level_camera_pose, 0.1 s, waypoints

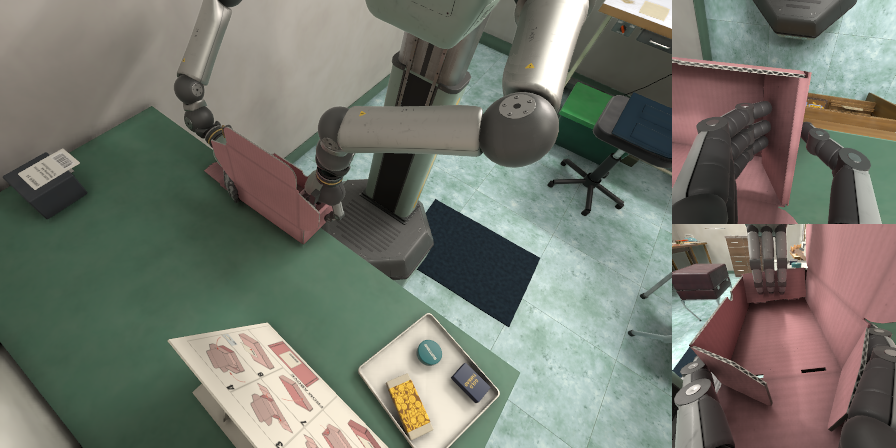R -160 767 635, 72 27 -64, -64 -7 -76, 126, tips 0 -87 138, 23 84 141, 0 80 143, -23 76 145. L 10 752 526, -10 99 7, 80 13 -59, 30, tips 0 25 145, 23 -22 147, 0 -22 147, -23 -25 148. Base. Camera 1577, 6 84 54, 100 -7 0
R460692409572527436436493424126t500500500i500500500m500500500r500500500 L503688381490599507580513441030t500500500i500500500m500500500r500500500 B500500500

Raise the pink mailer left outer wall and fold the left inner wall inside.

R461692409573527437436493423126t500504502i500498501m500499500r500494502 L503690382499600502580502441027t500497500i500499501m500501501r500502500 B501500500
